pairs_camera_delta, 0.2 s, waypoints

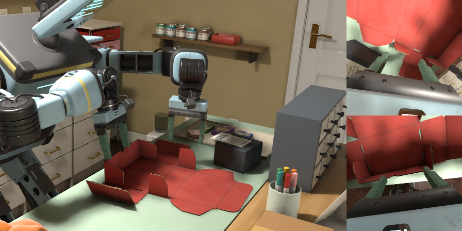R -164 98 1445, 18 96 20, -38 26 -89, 98. L 39 66 1511, -7 95 31, -98 -13 18, 82. Base. Camera 622, 6 -95 -31

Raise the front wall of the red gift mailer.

R: position x=+1 y=+9 z=+2 rotation rx=+0.4 ry=-0.2 rz=+0.5 | L: position x=+7 y=+22 z=-4 rotation rx=-0.7 ry=+10.3 rz=+3.3 | base forward=+0 left=+0 turn_left=+0.0
